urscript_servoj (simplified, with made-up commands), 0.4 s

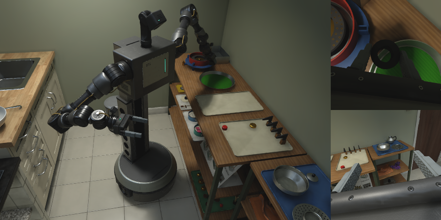R joints -29 52 50 142 -39 3 -108, 413 -364 328, 83 56 -7, 56 -82 14, 110. L joints 47 130 -110 114 -13 -30 -28, 34 803 139, 7 64 -77, 99 -11 0, 57. Torso joints 757. Base. Camera 1031 -878 1061, -53 58 -62, 72 69 2
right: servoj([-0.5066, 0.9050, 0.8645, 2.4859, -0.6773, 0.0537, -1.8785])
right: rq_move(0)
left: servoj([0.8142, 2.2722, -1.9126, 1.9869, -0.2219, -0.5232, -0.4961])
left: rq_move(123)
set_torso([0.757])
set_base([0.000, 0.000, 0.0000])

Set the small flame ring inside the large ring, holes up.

right: servoj([-0.5072, 0.9042, 0.8653, 2.4849, -0.6774, 0.0549, -1.8792])
left: servoj([0.8323, 2.3272, -2.0252, 1.8272, -0.2539, -0.4130, -0.3398])
left: rq_move(146)
